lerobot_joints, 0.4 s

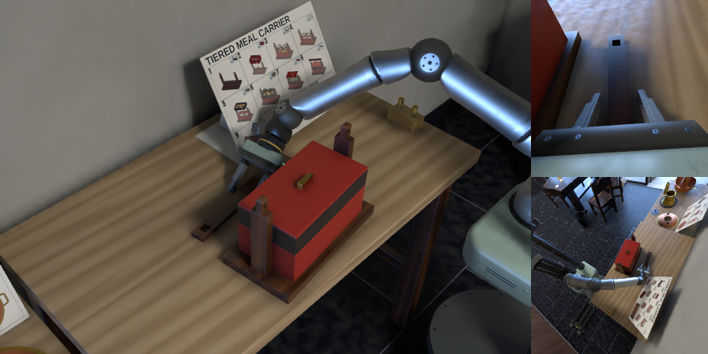R joints -15 60 28 70 44 44 75, 573 504 797, -14 82 -56, 98 18 0, 56. Torso joints 384. Base. Camera -253 1242 1849, 53 -52 -67, -69 -72 1
{"j1.pos": -14.7, "j2.pos": 60.3, "j3.pos": 27.6, "j4.pos": 69.8, "j5.pos": 44.5, "j6.pos": 44.2, "j7.pos": 74.9, "grip.pos": 51, "t1.pos": 384.1, "forward.pos": 0.0, "left.pos": 0.0, "turn_left.pos": 0.0}

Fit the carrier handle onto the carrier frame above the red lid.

{"j1.pos": -14.7, "j2.pos": 60.4, "j3.pos": 27.6, "j4.pos": 69.7, "j5.pos": 44.5, "j6.pos": 44.3, "j7.pos": 74.9, "grip.pos": 14, "t1.pos": 384.1, "forward.pos": 0.0, "left.pos": 0.3, "turn_left.pos": 0.0}
